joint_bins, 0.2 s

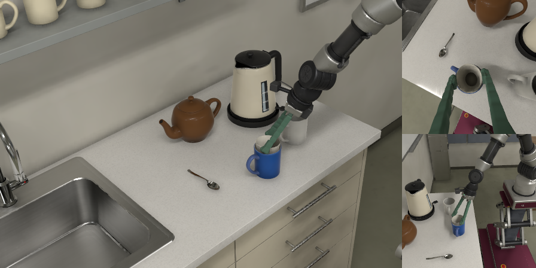R joints 60 27 -3 119 50 6 125, 312 -492 1025, 27 -40 -87, -83 -56 1, 62. Torso joints 263. Camera 1270 403 1980, -51 -64 -58, -76 65 -6

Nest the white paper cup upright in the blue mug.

123 128 122 127 127 132 130 217 128
